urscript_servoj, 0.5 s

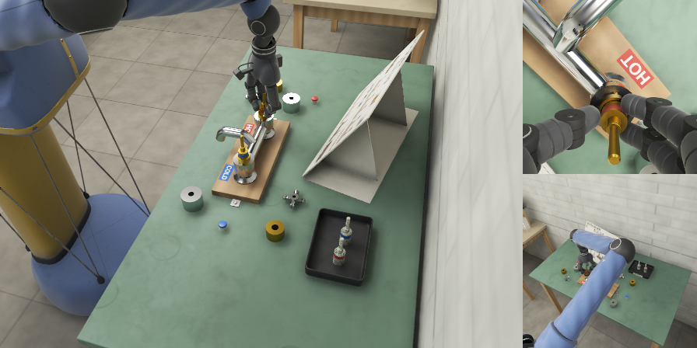R joints 114 18 -116 99 -66 21 41, 762 1 119, -3 5 -100, -63 78 6, 18, tips 0 -21 176, 15 20 178, -15 20 178. Torso joints 650. Base. Camera 977 -978 894, -16 68 -72, 98 20 -3
servoj([1.9827, 0.3228, -2.0225, 1.7298, -1.1564, 0.3733, 0.7146])
rq_move(225)
set_thumb([0.000, -0.021, 0.176])
set_index([0.015, 0.020, 0.178])
set_middle([-0.015, 0.020, 0.178])
set_torso([0.650])
set_base([0.000, 0.000, 0.0000])

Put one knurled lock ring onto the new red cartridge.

servoj([2.0686, 0.2579, -1.9990, 1.7148, -1.2096, 0.4223, 0.7532])
rq_move(169)
set_thumb([0.000, -0.037, 0.176])
set_index([0.015, 0.036, 0.178])
set_middle([-0.015, 0.036, 0.178])
set_torso([0.649])
set_base([0.000, 0.000, 0.0004])
